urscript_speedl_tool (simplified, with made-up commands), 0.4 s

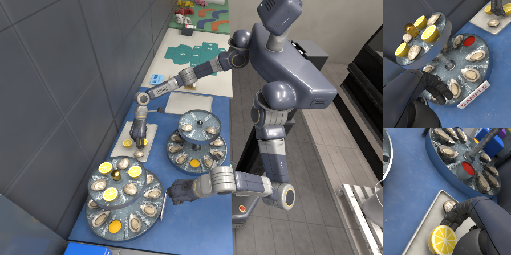R -207 878 700, 0 100 0, -10 0 -99, 41, tips 15 18 124, 24 75 126, 6 75 125, -10 40 64, -21 39 57. L 15 724 326, 0 100 0, 97 0 -24, 43, tips 14 -18 124, 24 -76 125, 6 -76 126, -10 -40 66, -21 -39 59. Base. Camera 910, 5 73 68, 100 -6 0

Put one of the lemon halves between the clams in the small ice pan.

right: speedl(in_tool([0.003, 0.002, -0.063, 0.00, 0.00, -0.01]), a=5)
right: rq_move(187)
right: set_thumb([0.000, 0.000, 0.000])
right: set_index([-0.001, -0.003, -0.001])
right: set_middle([0.001, -0.003, 0.000])
right: set_ring([0.000, 0.000, -0.011])
right: set_little([0.001, 0.001, -0.009])
left: speedl(in_tool([0.000, 0.000, 0.000, 0.00, 0.00, 0.00]), a=5)
left: rq_move(140)
left: set_thumb([0.000, 0.000, 0.000])
left: set_index([0.000, 0.000, 0.000])
left: set_middle([0.000, 0.000, 0.000])
left: set_ring([0.000, 0.000, 0.000])
left: set_little([0.000, 0.000, 0.000])
set_base([0.000, 0.000, 0.000])
